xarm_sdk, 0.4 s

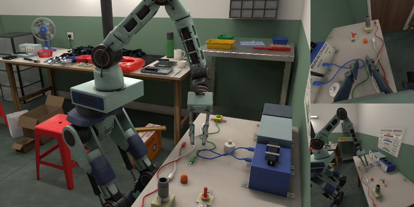R 504 -53 854, 31 -69 -66, -92 -40 -2, 29. Camera 906 -906 1359, -53 77 -36, 83 56 -2
arm.set_servo_cartesian([504.2, -53.1, 853.5, -178.4, -48.8, -67.6])
arm.set_gripper_position(178)

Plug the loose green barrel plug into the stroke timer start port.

arm.set_servo_cartesian([498.2, -64.5, 833.7, -178.9, -48.4, -80.0])
